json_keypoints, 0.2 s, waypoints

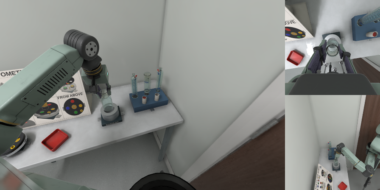R 519 366 189, 22 13 -97, 53 -85 0, 34. Camera 231 35 545, 66 30 -68, 42 -91 0
{"arm": {"points": [492.4, 350.4, 304.7, 504.1, 389.3, 188.6, 532.9, 343.6, 188.8]}}

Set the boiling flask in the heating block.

{"arm": {"points": [491.9, 350.1, 295.3, 505.6, 386.9, 179.4, 531.5, 345.9, 179.6]}}
